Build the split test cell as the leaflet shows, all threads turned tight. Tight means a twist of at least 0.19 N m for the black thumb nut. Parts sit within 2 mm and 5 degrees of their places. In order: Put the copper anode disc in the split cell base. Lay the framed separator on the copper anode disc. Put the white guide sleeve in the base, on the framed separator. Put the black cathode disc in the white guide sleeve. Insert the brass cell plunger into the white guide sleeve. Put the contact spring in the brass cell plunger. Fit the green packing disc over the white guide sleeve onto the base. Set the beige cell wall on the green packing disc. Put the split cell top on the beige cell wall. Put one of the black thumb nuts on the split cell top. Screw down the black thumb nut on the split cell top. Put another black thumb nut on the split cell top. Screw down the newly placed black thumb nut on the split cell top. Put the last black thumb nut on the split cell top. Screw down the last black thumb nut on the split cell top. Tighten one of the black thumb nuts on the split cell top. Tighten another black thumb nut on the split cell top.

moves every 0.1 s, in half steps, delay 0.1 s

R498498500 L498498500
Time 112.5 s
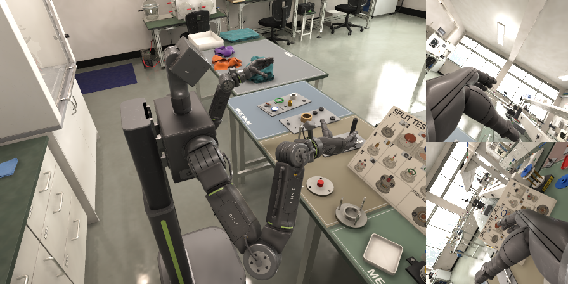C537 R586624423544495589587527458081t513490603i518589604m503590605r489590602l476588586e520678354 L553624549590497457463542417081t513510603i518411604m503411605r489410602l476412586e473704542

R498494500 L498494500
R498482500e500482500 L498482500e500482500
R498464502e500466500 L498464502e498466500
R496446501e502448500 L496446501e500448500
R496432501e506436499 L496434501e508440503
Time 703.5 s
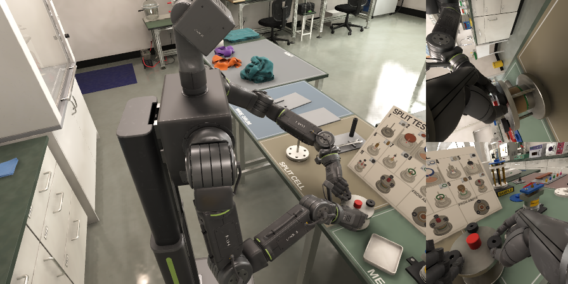C537 R601689396544564563581501442007t507529602i514559606m506538553r492534548l482535543e497672345 L602690415563557448564500577009t513474604i512443605m506462553r492464547l482465543e536641498

hold
hold
R498498498500500500500
hold
Rt516533481r500501500
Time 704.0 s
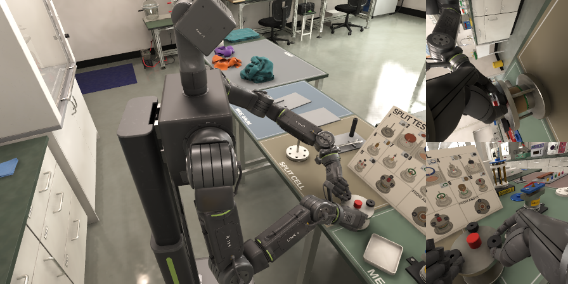C537 R601689396542565563582502443007t507529602i514559606m506538553r492535547l482535543e498672344 L602690415563557448564500577009t513474604i513443605m506462553r492464547l482465543e536641499

hold
Rt513525489i505466485
Rt503508498i500489498
Rt499500500i500501500r500499500
Rt500499500i501501500
Rt501499500i501502500
R498500500t501498500i500502500
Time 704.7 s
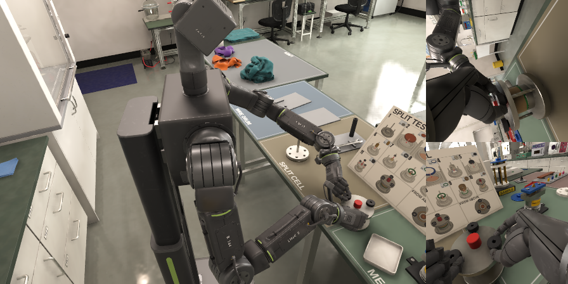C537 R601689395543565563582502443011t507527602i514562606m506538553r492535547l482535543e498672344 L602690415563557448564500577009t513474604i513443605m506462553r492464547l482465543e536641499

Rt502493500i500504499m500499502r500500501l500500501
Rt504490501i499502499m500499505r500500503l500498502
Rt504491502i499500500m500498506r499501504l501498505
Rt503496502i499498500m500499506r500499505l500499503
Rt502499501m499500504r500500503
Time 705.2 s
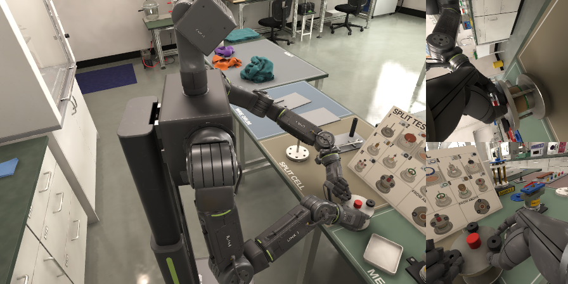C537 R601689396543565563582502443021t511517604i513564606m506536558r491535551l482533546e497672344 L602690415563557448564500577009t513474604i513443605m506462553r492464547l482465543e536641499

Rm499501503l500500501
Rr500500502
Rm500500501l500500501
Rl500500501
Rr500500501l500500501
hold
Rr500499501l501500501
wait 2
Rt501497500i500502500 Lt502473488i506533484
Lt500492498i501511498
Rt500498500 Lt500501500i500499500
Li501498500
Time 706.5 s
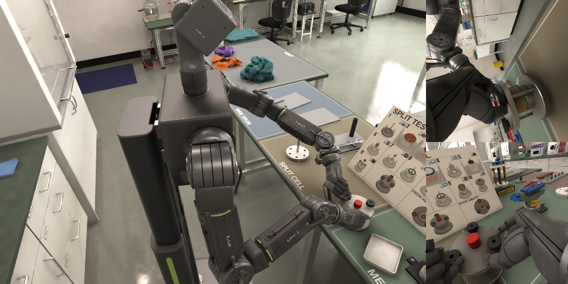C537 R601689396543565563582502443024t513514604i513565605m505536562r492533556l482533550e497672344 L602689414563557448564500577011t513476604i512443605m506462553r492464547l482465543e536640499

Lt500501500i501498500
Lt499501500i500498500
Lt500507500i500494500m500501502r500500501l500500501
Lt500510500i500494500m500501505r500501503l500501503
Lt500507500i500497500r500502506l501502505
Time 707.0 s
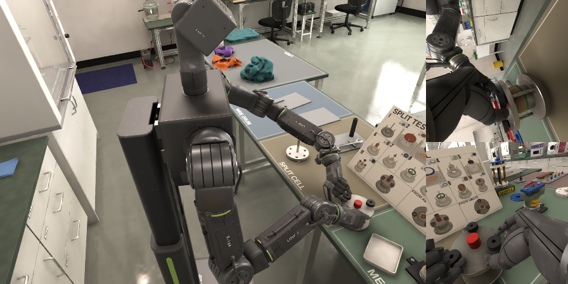C537 R601689395543565563582502443024t513514604i513565605m505536562r492533556l482533550e497672344 L602689414563557448564500577020t513482604i513436605m506463555r492465548l482466544e536640499

Li500501500m500500505r500500504
Lm500500505r500500502l500500503
R500500498498504498500e502500502 Lr500500502l500500502
R503496496499506496500e504500503
R502484498 Lm500500501l500500501
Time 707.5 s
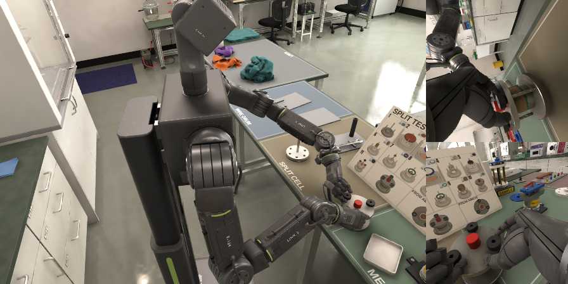C537 R601689395545564562581501441024t513514604i513565605m505536562r492533556l482533550e498672344 L602689414563557448564500577023t513486604i513436605m506463561r492466553l482467549e536640499

R501470496497502495500 Lr500500502l500500501
R498458489491500492500
R495452479482498489500
R492458464468496483500
R490468452457494477500e493490452
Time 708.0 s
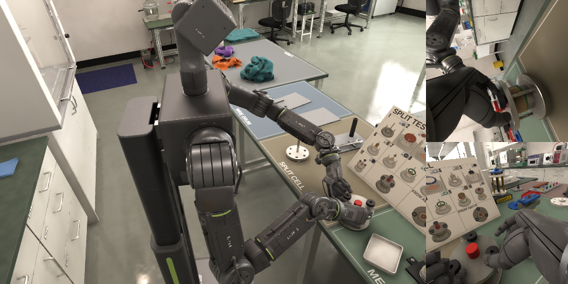C537 R601682392548567556581490442024t513514604i513565605m505536562r492533556l482533550e498672342 L602689414563557448564500577023t513486604i513437605m506463562r492466555l482467550e536640499

R489478444452492472500 L498494500
R489482442450490470500 L496488499
R489484440448492469500 L493472503
R488484439446492469500 L485456506
R488486439446492469500 L463442514
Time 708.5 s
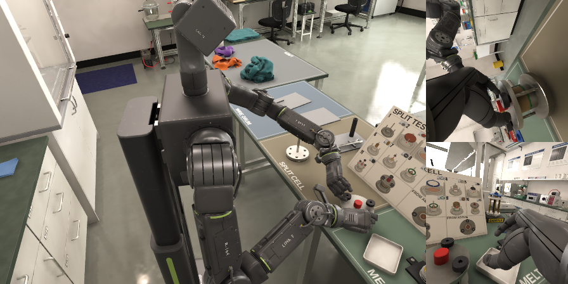C537 R600678379560572534578455457024t512514604i513565605m505536562r492533556l482533550e494669331 L601686415563557448564500577023t513486604i513437605m506463562r492466555l482467550e536639501

R487486441446492469500e475480451 L440440523
R487486441448492469500 L418444533
R487486441448492469500 L407452536
R487488441450492472500 L418464531
R489490445452492474500 L438474522
